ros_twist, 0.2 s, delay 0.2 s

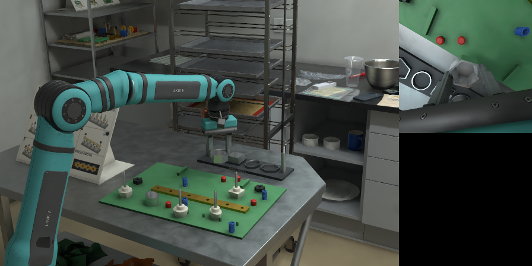R 788 99 95, -1 0 -100, -96 29 1, 49. Camera -188 -1311 799, 50 79 -35, 84 -55 -3

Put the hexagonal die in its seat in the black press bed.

twist: {linear: {x: 0.206, y: -0.090, z: -0.007}, angular: {x: 0.01, y: 0.02, z: 0.29}}
gripper: {position: 0.039}
